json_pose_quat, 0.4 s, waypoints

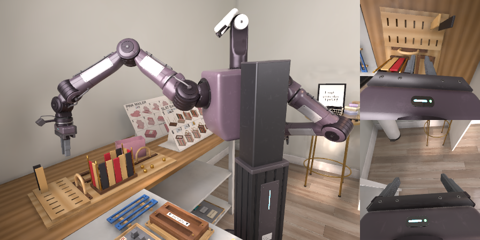R 322 -477 -5, 40 -55 -73, -81 -59 0, 110. L 236 729 185, -6 11 -99, 88 47 0, 24. Base. Camera -721 499 542, 92 -28 -27, -31 -95 -6
{"right": {"position": [0.322, -0.477, -0.005], "rotation": [0.167, 0.829, -0.422, 0.328], "gripper": 0.110}, "left": {"position": [0.236, 0.729, 0.185], "rotation": [0.057, -0.513, -0.856, -0.031], "gripper": 0.024}, "base": [0.000, 0.000, 0.000]}

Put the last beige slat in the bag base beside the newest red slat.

{"left": {"position": [0.225, 0.840, 0.164], "rotation": [0.096, -0.510, -0.853, -0.058]}}
